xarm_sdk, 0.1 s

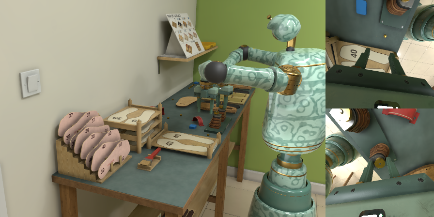R 400 -119 103, -1 -1 -100, 94 -33 -1, 36. L 430 138 143, 0 0 -100, -100 1 0, 52. Base. Camera 41 1692 645, 35 -89 -30, -93 -38 2
right.set_servo_cartesian([400.1, -118.9, 102.7, -179.7, 0.6, 70.8])
right.set_gripper_position(280)
left.set_servo_cartesian([430.4, 137.8, 143.2, -179.9, 0.1, -90.8])
left.set_gripper_position(402)
base.move(0.0, 0.0, 0.0)

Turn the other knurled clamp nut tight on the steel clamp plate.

right.set_servo_cartesian([400.4, -118.7, 102.9, -179.7, 0.3, 100.1])
left.set_servo_cartesian([430.4, 137.7, 143.2, -179.9, 0.1, -90.8])
base.move(0.0, -0.1, 0.0)
